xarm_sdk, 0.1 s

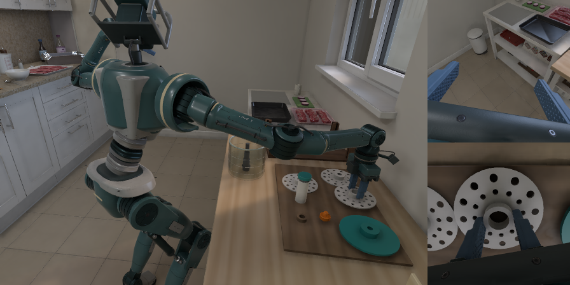R 419 -670 48, 1 0 -100, -68 -73 0, 40. L 339 385 443, 88 2 -47, -16 -93 -33, 110. Base. Camera -479 -822 590, 67 61 -43, 68 -73 1
right.set_servo_cartesian([419.4, -670.1, 48.0, -179.9, -0.5, -42.9])
right.set_gripper_position(311)
left.set_servo_cartesian([338.8, 385.3, 442.9, -145.1, -54.7, -39.5])
left.set_gripper_position(850)
base.move(0.0, 0.0, 0.0)

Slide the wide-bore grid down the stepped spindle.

right.set_servo_cartesian([416.2, -644.9, 78.8, -179.9, -0.4, -40.1])
right.set_gripper_position(234)
left.set_servo_cartesian([338.5, 385.6, 442.9, -145.1, -54.7, -39.5])
